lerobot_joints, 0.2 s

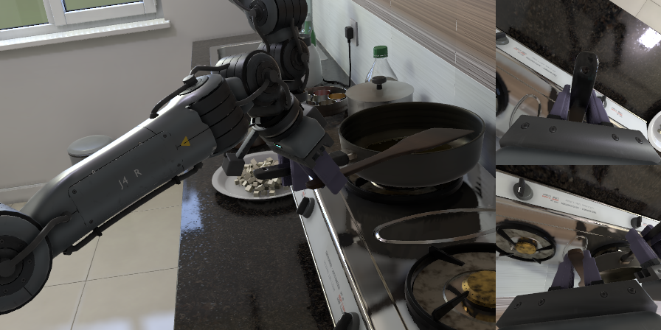R joints 16 1 -37 94 -9 -75 20, 536 34 285, 49 20 -85, -45 89 -5, 21. L joints 80 33 -113 83 -53 3 160, 500 175 221, -2 -19 -98, -34 92 -17, 31. Torso joints 667. Camera 408 -734 672, 2 91 -41, 99 -7 -12
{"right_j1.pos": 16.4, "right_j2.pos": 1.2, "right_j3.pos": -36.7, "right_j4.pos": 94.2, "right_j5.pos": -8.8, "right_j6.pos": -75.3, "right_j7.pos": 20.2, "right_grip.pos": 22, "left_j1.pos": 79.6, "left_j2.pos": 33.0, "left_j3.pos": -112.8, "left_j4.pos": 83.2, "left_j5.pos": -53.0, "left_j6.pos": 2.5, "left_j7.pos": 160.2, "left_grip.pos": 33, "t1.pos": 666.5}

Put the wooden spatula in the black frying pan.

{"right_j1.pos": 19.7, "right_j2.pos": -3.2, "right_j3.pos": -32.2, "right_j4.pos": 88.0, "right_j5.pos": -16.0, "right_j6.pos": -73.3, "right_j7.pos": 14.0, "right_grip.pos": 0, "left_j1.pos": 79.6, "left_j2.pos": 33.0, "left_j3.pos": -112.8, "left_j4.pos": 83.2, "left_j5.pos": -53.0, "left_j6.pos": 2.5, "left_j7.pos": 160.1, "left_grip.pos": 1, "t1.pos": 666.5}
